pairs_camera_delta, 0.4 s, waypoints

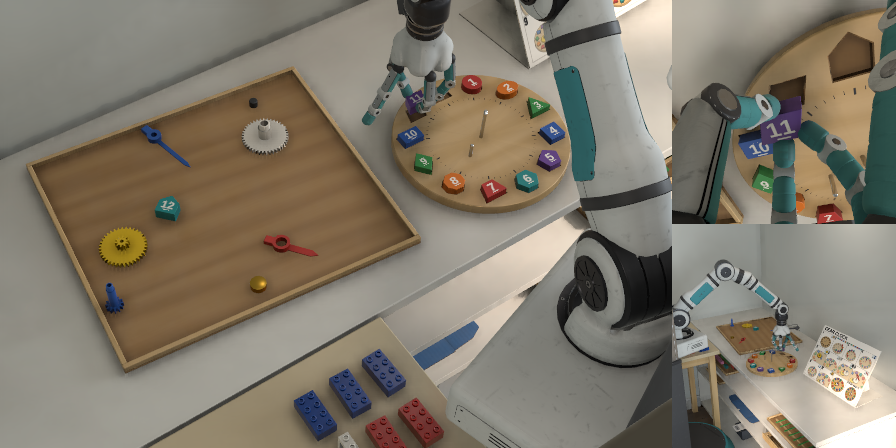R 138 -216 1752, -1 62 79, 78 50 -38, 23, tips 0 -19 146, 98 -32 141, 11 16 146, -12 16 146, -97 -31 142. Base. Camera 1316, 2 -61 -79

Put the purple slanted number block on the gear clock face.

position x=+4 y=+6 z=+17 rotation rx=+0.5 ry=+0.0 rz=+0.1 grip=-15 thumb thumb_x=+0 thumb_y=+13 thumb_z=-7 index index_x=+1 index_y=+0 index_z=-1 middle middle_x=-7 middle_y=-8 middle_z=-5 ring ring_x=+7 ring_y=-10 ring_z=-6 little little_x=-3 little_y=-1 little_z=-2 | base forward=+0 left=+0 turn_left=+0.0
